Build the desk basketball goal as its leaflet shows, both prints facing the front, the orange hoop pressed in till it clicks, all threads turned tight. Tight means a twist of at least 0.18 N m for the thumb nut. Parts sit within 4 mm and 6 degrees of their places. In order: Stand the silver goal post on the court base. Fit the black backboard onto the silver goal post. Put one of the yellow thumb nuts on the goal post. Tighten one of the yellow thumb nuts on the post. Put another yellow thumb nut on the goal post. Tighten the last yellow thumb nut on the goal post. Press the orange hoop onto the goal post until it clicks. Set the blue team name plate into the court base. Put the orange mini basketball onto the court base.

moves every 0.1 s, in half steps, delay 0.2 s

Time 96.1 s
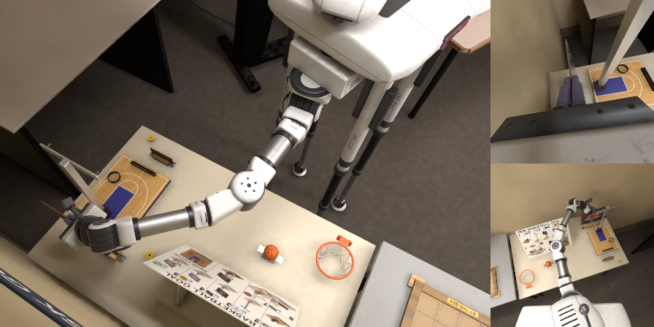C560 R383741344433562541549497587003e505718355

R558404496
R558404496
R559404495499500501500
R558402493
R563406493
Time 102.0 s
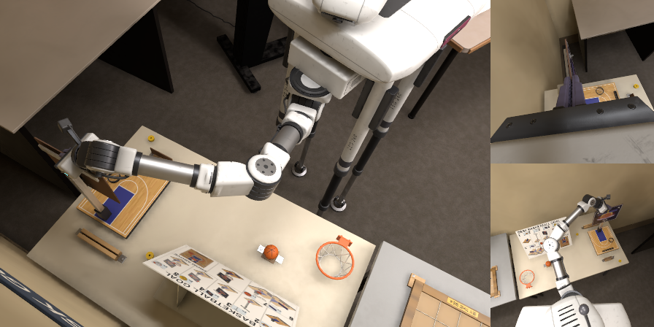C560 R385710376431562538548500588003e512698354

hold
hold
hold
R497500492
hold
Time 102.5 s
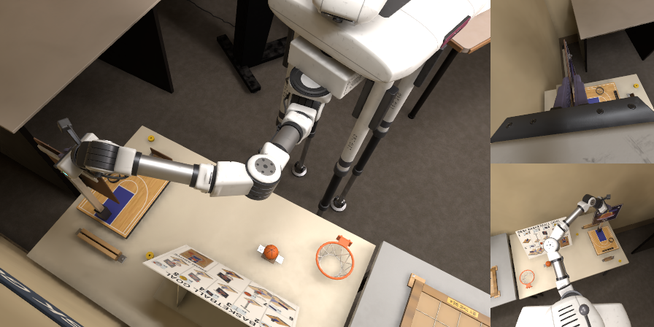C560 R385710376431562538549501587016e512698354

hold
hold
R500502494
R501502499
R503500500
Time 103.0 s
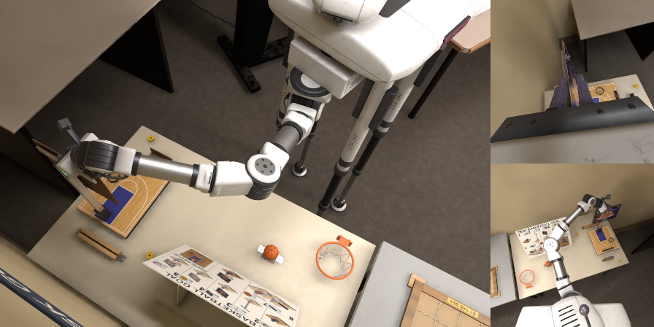C560 R384710376431562538549500587019e512698355

R503500497
R503498497
R503496497
R501488496
R501480496
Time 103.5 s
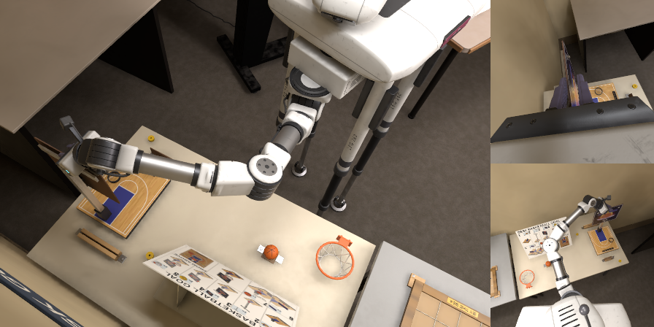C560 R385710377431561538549500587019e513698354

R500476497
R500482500
R500490500
R500496500
R500498500
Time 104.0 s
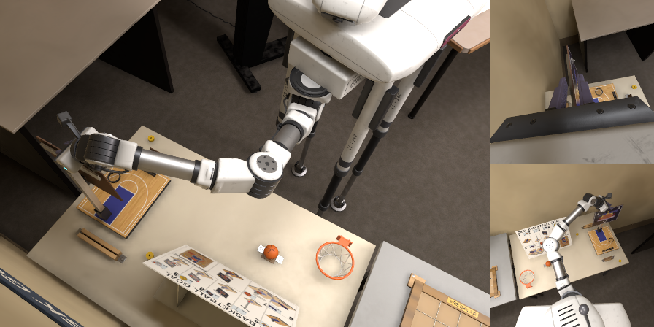C560 R385705377431561537548501588020e513695355

hold
hold
hold
R507478495
R518458492501498499500
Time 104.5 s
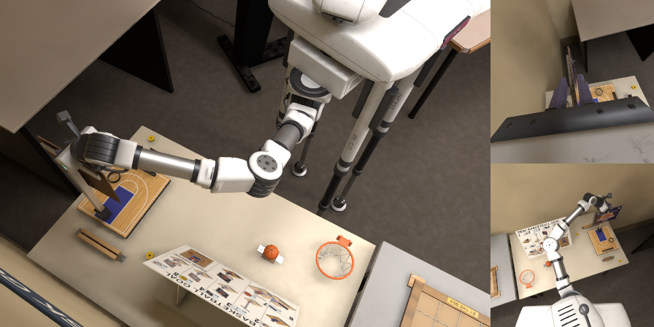C560 R385705377430561537548501588020e513695355

R538452486500492494500
R554462482498482490500
R564482480495474487500e565456491
R568502479494468483500e565474489
R570514477495466482500e556488486
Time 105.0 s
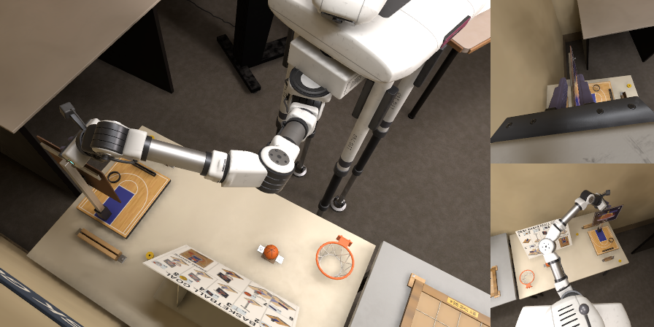C560 R394696373430565530540500592020e519688355

R571516478496464480500e549496488
R571516478496466480500e542502490
R568520476498466479500e534510490
R561534469499466480500e526512489
R551548462501464482500e525504493
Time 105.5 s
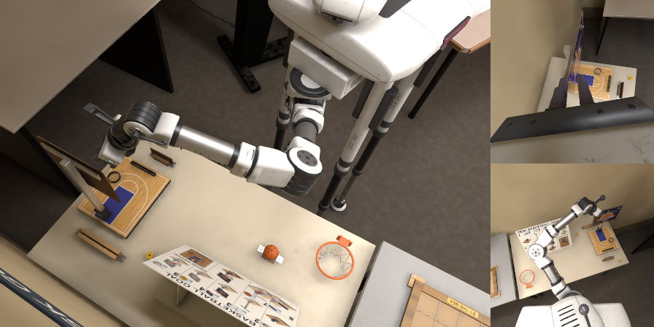C560 R413699368436576507510500599020e534685352

R540566456502464480500e521502495
R535578450503466479508e507524490
R530584446505466480500e501532487
R529588445506466481519e501528490
R527586446505466483500
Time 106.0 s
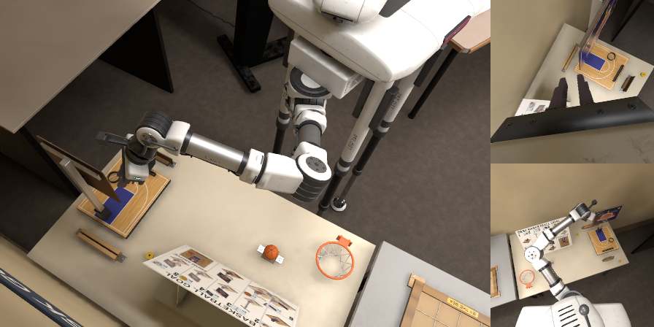C560 R425715357450586490478499598020e540688349

R528588452506466481525
R519596461508464483500
R513606471509466484500
R506610481508468485500
R499612489509470487500
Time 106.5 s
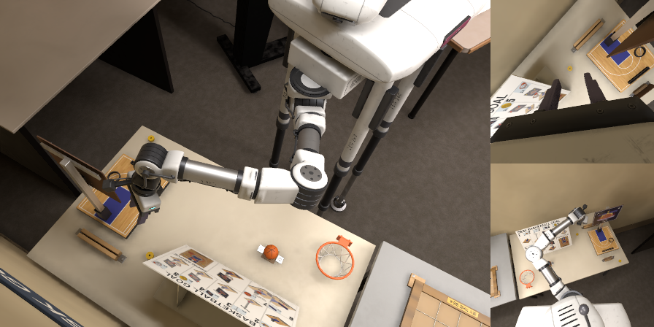C560 R431739344469594483448499586045e539694347

R496612496511470488500
R494614497511470488500
R494614497511470488500
R494612500511472488500
R496602499511474491500
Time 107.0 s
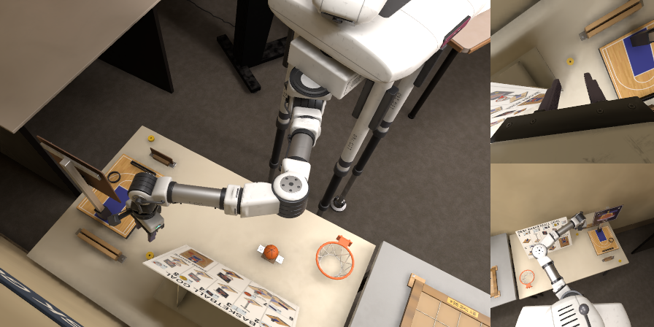C560 R431769342485598485427499568045e531705346

R496592499510476492500
R497572500507482495500
R497550500506488497500
R499528499503492497500
R500512500
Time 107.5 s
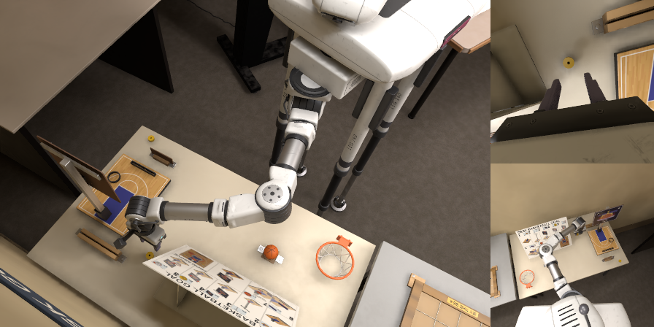C560 R430792342495599491414500552045e523718347

hold
hold
hold
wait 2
R495510490504500498500
R492522479508500497500
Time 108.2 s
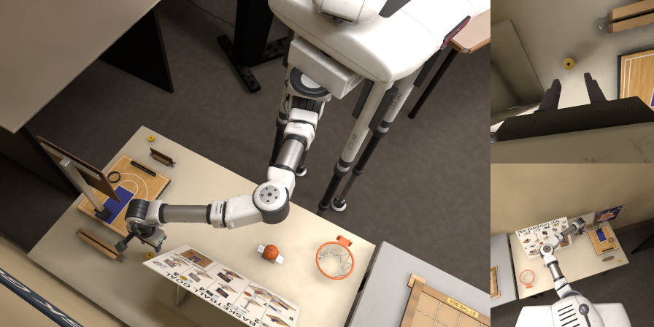C560 R430795342496600492413500549045e521720348

R489534474513500495500
R489540474510500495500
R494538483506500497500
R498532493
R501520499
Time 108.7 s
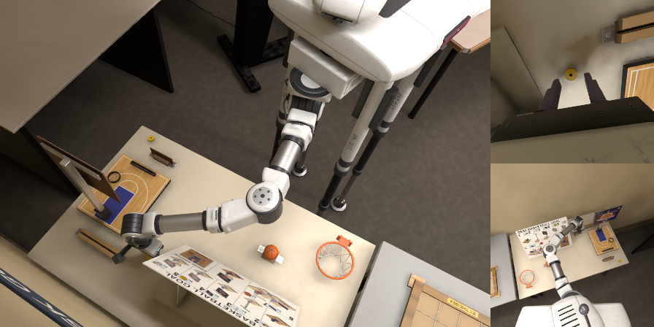C560 R428801337499600499413500549045e516725350

R500508500500500500500
R500502500
hold
hold
hold
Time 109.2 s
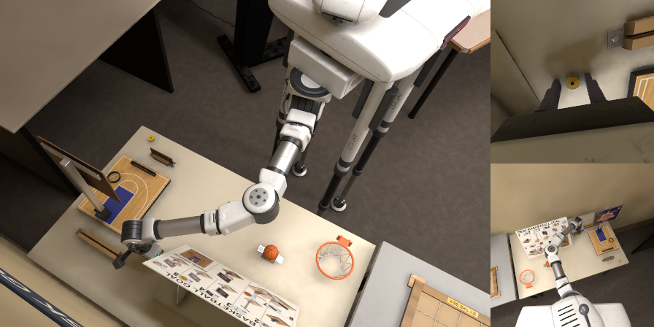C560 R428806336500600500413500549045e515728350

R500500500500500500460
R500500500500500500460
R500500500500500500460
hold
hold
R500500500500500500466
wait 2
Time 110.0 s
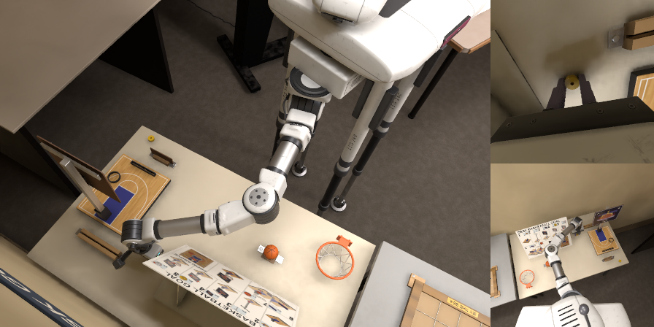C560 R428806336500600500413500549025e515728350

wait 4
R500478500
R501452501
R506424511494500503500
R512408525489500506500
R519406542481500509500e547436484
R525412556475500512500e553436486
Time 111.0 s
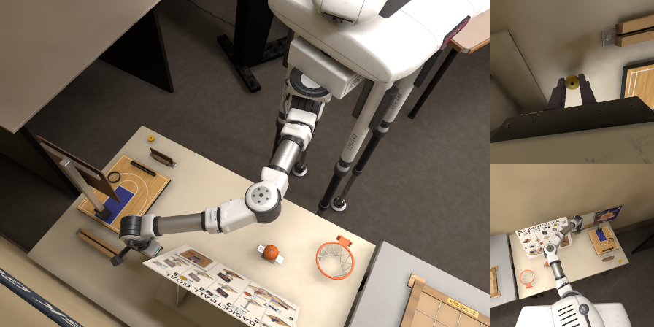C560 R428797337499600499413500549025e517723349

R528418564472500515500e552436491
R528418564472500515500
R528416564474500514500
R528416564472500513500
R521420563470500516500
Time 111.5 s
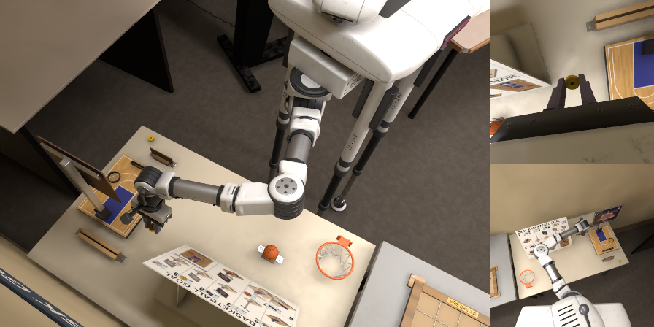C560 R434774351486596477413499550025e530705346

R510426560468500517500e496458513
R489440550467500518500e474486511
R471456538467498518500e453488516
R455466532467500518500e439480525
R450468528465500520500e435494524
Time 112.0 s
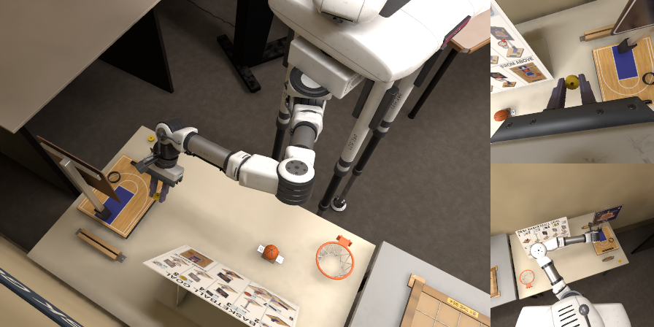C560 R438754367472583452413500550025e531692349

R450470528465500520500e430512523
R452470526465500520500e430506529
R457464523464500519500
R464456521465500520500
R472448515465500520500
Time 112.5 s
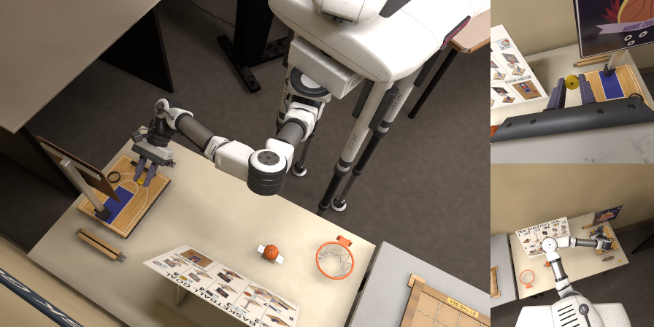C560 R426745374460559430413500550025e514691356

R479440511465498520500
R483436509467498518500
R485436511467500518500
R486442509468500517500
R489448506472500515500
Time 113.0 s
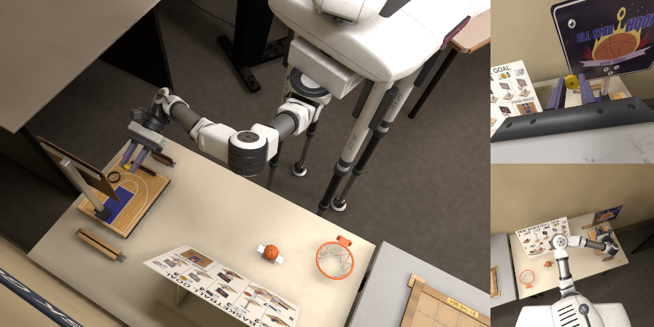C560 R418731378453527416413500549025e504684365

R492460506478500512500
R493470505483500509500
R497484503490500505500
R500494500
R500500500
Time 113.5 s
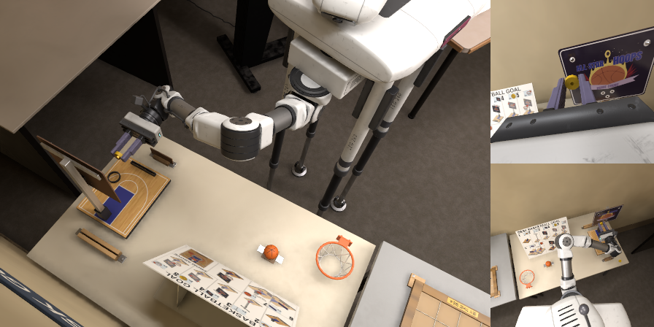C560 R416719380450501413413500550025e500679371

hold
hold
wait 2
R491494486499500501500
R482486472
R476484464497502500500
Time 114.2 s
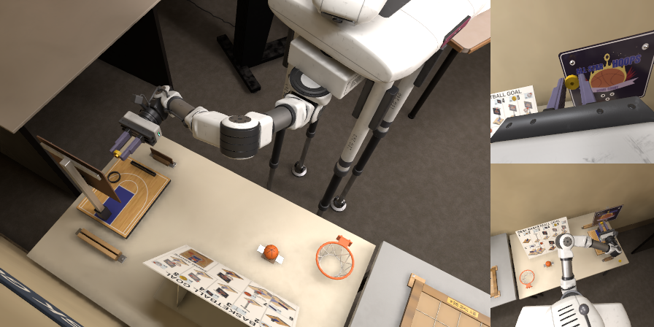C560 R415718380450500413413500550025e500679371

R476484464
R479490467
R482496472
R486500479
R491500486
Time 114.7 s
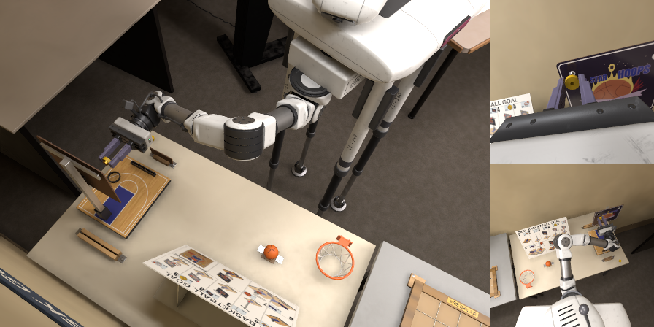C560 R410715372450498413413501550025e502678370

R494500489
R494500489e501496501
R494500489
R495498490495500493500
R497500494477500460500e502494504
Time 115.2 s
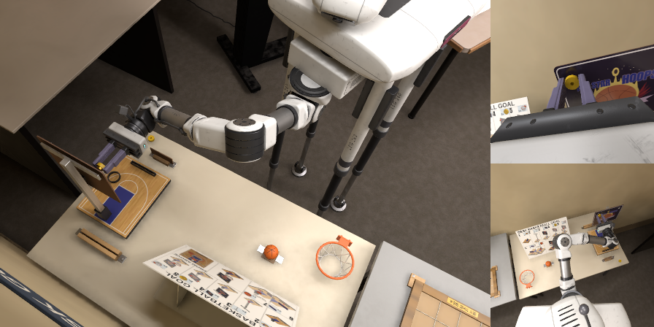C560 R407715368450498414414501550025e503679369

R497500497455498421500e500496503
R499500499445498401500e499500501
R499500499442498398500e500500500
R501500499442498398500e500504497
R500500497442498398500e501502499
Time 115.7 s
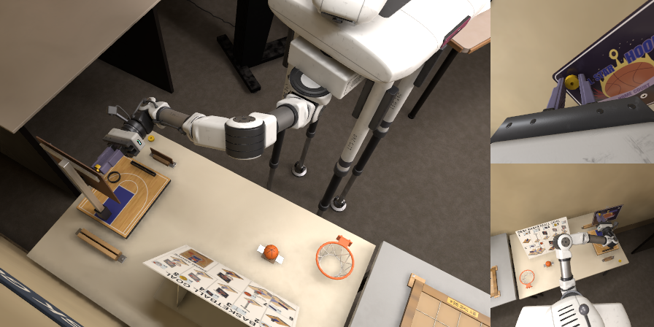C560 R406715367450498414426552542025e503677370

R500500497443498396500e501500499
R499500499442498398500e500498500
R500500497442498398500e500500500
R500502497440498396500e501498501
R500500497442498395500e503498500
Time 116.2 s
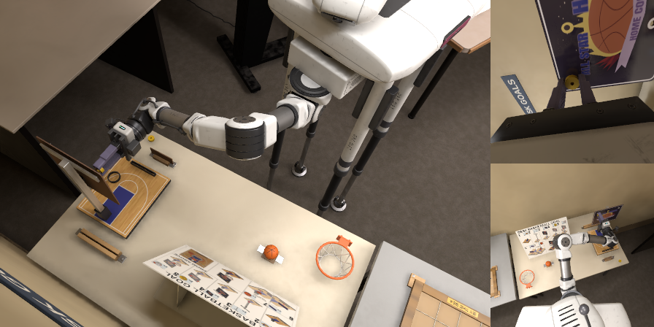C560 R406715367450498414503600496025e503677370

R500500497443498396500e501504496
R500500497442498398500e500502497
R498500496442498398500e500502497
R498498496442498398500e500498503
R500498497442498398500e500500500
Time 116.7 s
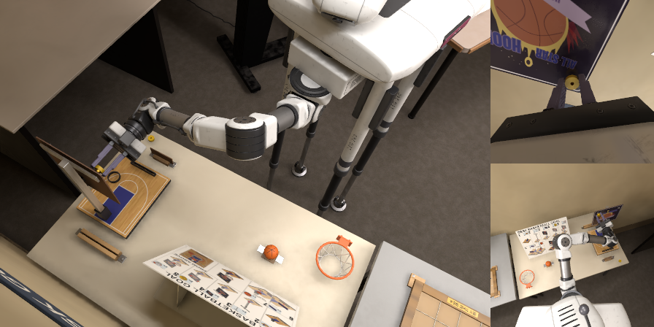C560 R407715366450499414577544454025e503678370

R500498497440498396500e500498503
R498500496440498396500e500500500
R499500499443498396500e499498501
R500500500443498396500e499502499
R500500500442498398500e499494504
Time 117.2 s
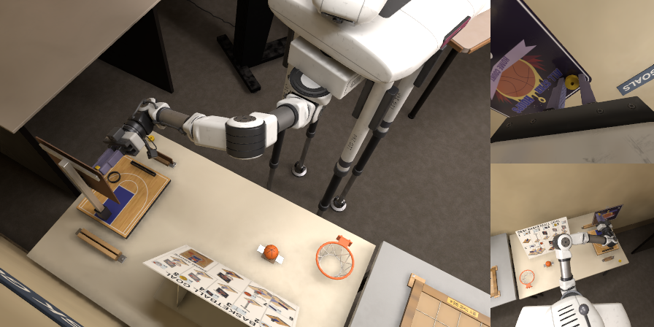C560 R406715366450498414571442460025e503677370

R500500500445498403500e498476520
R502500504465498438500
R505500510
R506500511497500497500
R505500510
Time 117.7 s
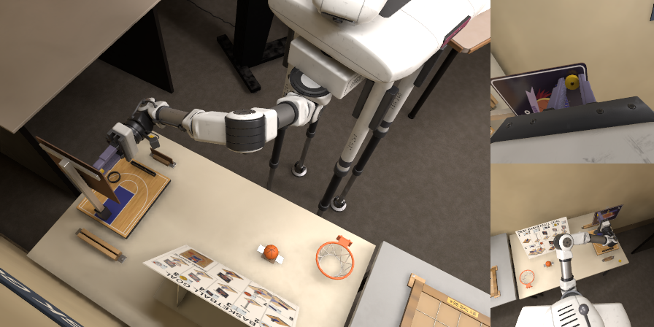C560 R407715366450499413501400501025e503674373

hold
hold
hold
hold
hold
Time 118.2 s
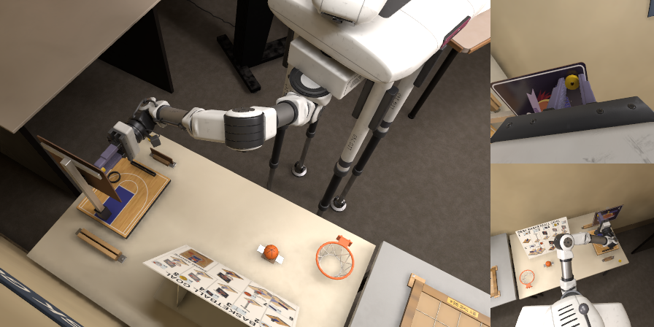C560 R407715367450498413500400503025e503673373

hold
R500498503
R497498500501500499510
R497498500501500499508
hold
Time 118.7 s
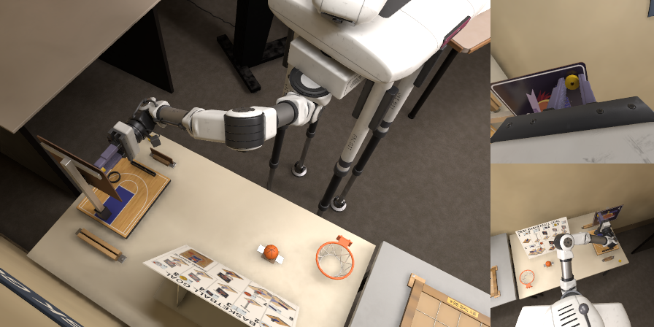C560 R407715366450498413500400503025e503673373

hold
R501502499503500508500
R501502499525500544500e502532474
R501502499548502581500
R500500497560502604500e505576450
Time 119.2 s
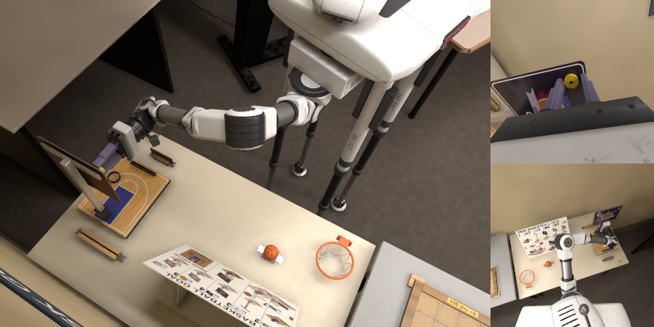C560 R407715367450498413501400501033e503673373

R500500497561502608500
R500500497561500608500e501560469
R500500497559500608500e499524489
R500500500559500608500e499504499
R499500501559502608500e501494501
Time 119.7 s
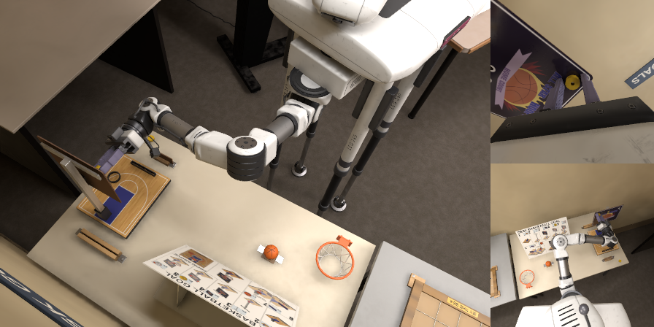C560 R407715366450499414573446458033e504690362

R500500500561502608500e501496501
R500500500561502608500e501500499
R500500500561502608500e501500499
R499500499559502608500e500498500
R499500499559502608500e500496503
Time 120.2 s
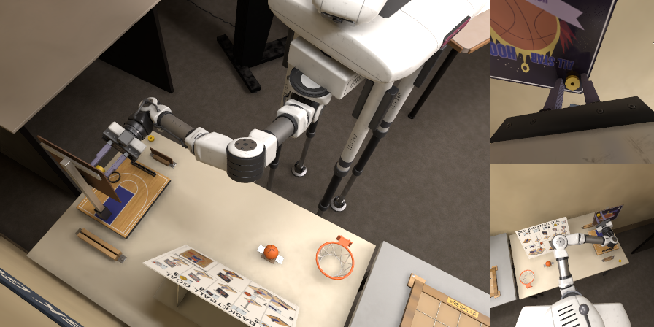C560 R407715366450499413573552457033e504690362

R500500500561502608500e500496503
R500500500561502608500e500500500
R500500500561502608500e500500500
R500500500561502608500e500500500
R500500500561502608500e499498501
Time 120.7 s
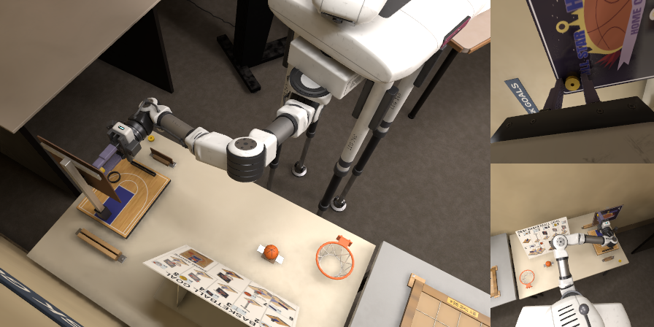C560 R407715366450498414491600503033e504690362

R500500500561500608500e499496501
R499500499561500608500e499498501
R499500499560502609500e500508497
R501500499560502609500e501510496
R501500499560502606500e499508499
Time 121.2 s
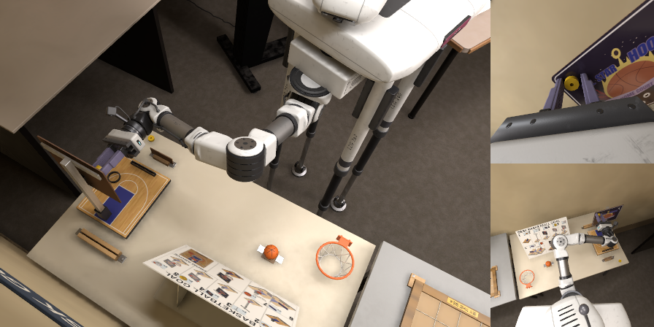C560 R406715366450499414419534547033e503690362

R500500500555500599467e500522492
R500500500537500563500
R499502499515500525500
hold
hold
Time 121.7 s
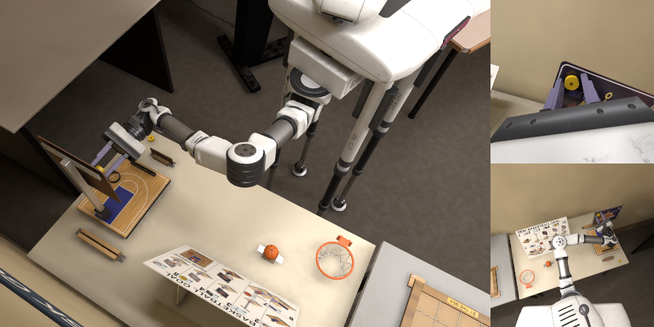C560 R406715366450498413430441541033e503694361

hold
hold
hold
R501500501476500459500
R500500503451500414500e499424534
R499498504439500395500
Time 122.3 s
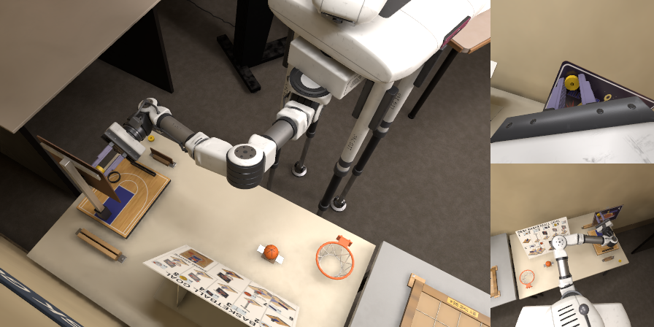C560 R406715366450498413430442541025e503695361

R497498503440498394500
R500498500442498395500e500460524
R501500501442498395500e500484508
R503500500440498394500e501498499
R500500500440500394500e503502497
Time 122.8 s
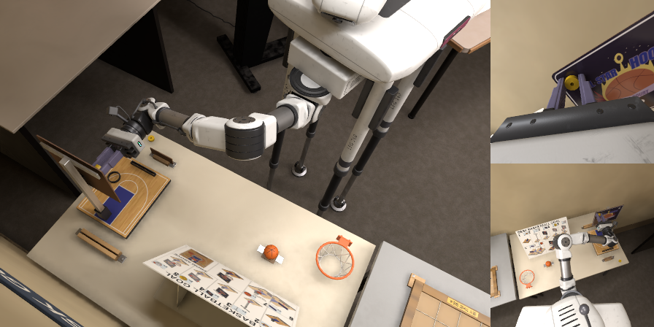C560 R406715366450498413422544544025e503678370

R500500500440498394500e503498500
R500500500440498394500e500500500
R499500501440498394500e500504497
R500500500440498394500e500504497
R500500500440498394500e499500501
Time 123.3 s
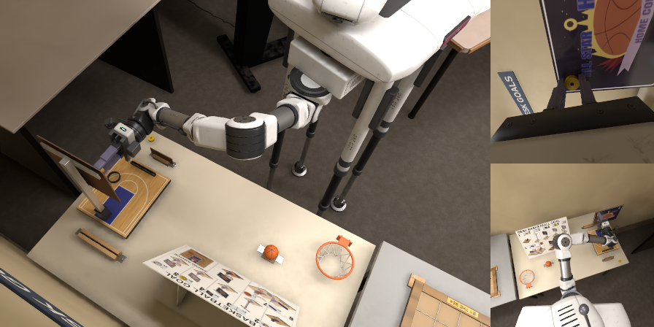C560 R406715366450498414499600499025e503677370

R500500500440498394500e499500501
R500502500440498394500e499500501
R500502500440498394500e499500501
R500502500439498392500e497502500
R499502501439498392500e499500501
